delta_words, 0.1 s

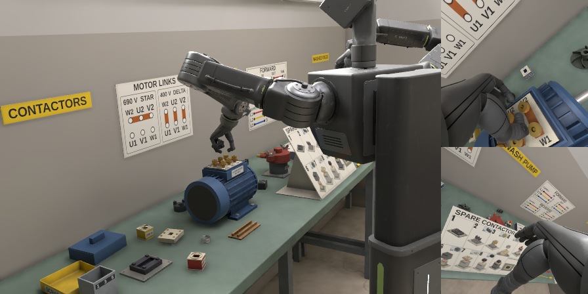R 443 167 1618, 0 100 0, -50 0 86, 81, tips 13 -10 103, 18 89 104, 3 90 105, -11 90 102, -24 88 86. L -10 394 1533, 14 99 -9, 85 -17 -51, 13, tips 16 -22 90, 14 -58 92, 6 -37 57, -8 -35 50, -18 -33 45. Base. Camera 599, -2 23 97, 100 7 0

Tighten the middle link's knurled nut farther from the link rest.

R away 1 L left 5 near 8 ccw 17 open 1t500500500i500500500m499501504r500501503l500500504 B500500500
